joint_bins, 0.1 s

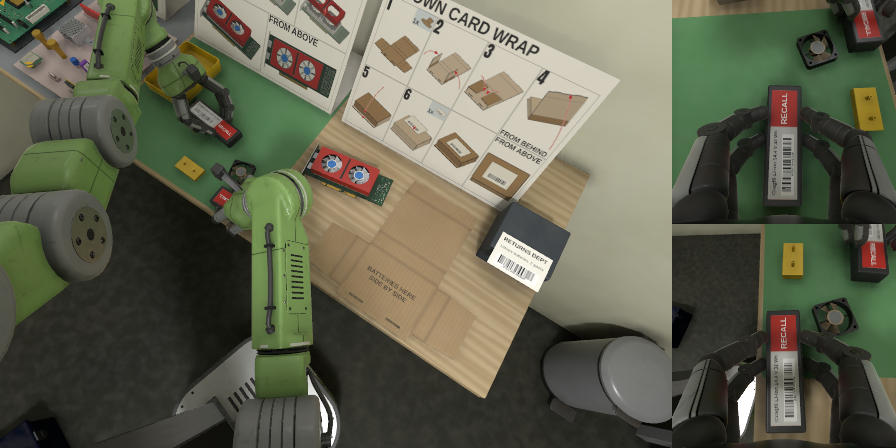R joints -53 11 46 38 54 -89 60, 346 340 27, -16 55 -82, 96 27 0, 34, tips 18 -25 147, 18 25 146, -18 28 147, -18 -28 147. L joints 55 39 24 25 80 -144 14, 430 535 28, 8 -54 -84, -99 -15 0, 33, tips 18 24 146, 18 -25 146, -18 -28 148, -18 28 148. Torso joints 733. Base. Camera 297 -10 717, 24 25 -94, 76 -65 2

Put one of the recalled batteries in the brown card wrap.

128 126 134 130 130 122 133 69 128 128 128 128 128 128 128 128 128 128 128 128 128 123 142 123 135 120 136 68 128 128 128 128 128 128 128 128 128 128 128 128 128 128 128 128
